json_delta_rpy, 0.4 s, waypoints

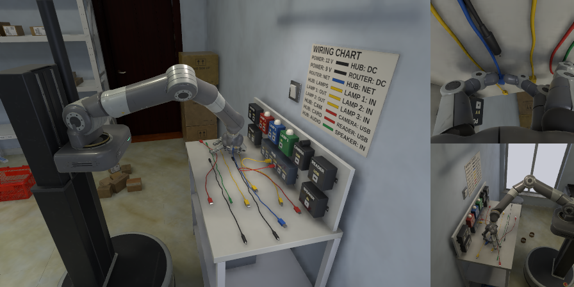R 655 337 15, 5 50 -87, -97 25 8, 8, tips 0 -19 158, 30 116 164, 0 13 160, -30 109 169. Camera 507 -860 671, 4 89 -45, 100 -5 -1

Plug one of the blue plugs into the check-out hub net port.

{"arm": {"position": {"x": 3.2, "y": -0.1, "z": 36.9}, "rotation": {"roll": -0.1, "pitch": -2.3, "yaw": -0.2}, "grip": 0.00, "thumb": {"thumb_x": 0.0, "thumb_y": 15.7, "thumb_z": -9.0}, "index": {"index_x": 0.0, "index_y": -8.6, "index_z": 6.5}, "middle": {"middle_x": 0.0, "middle_y": -22.4, "middle_z": -14.0}, "ring": {"ring_x": 0.0, "ring_y": -0.8, "ring_z": 0.2}}}
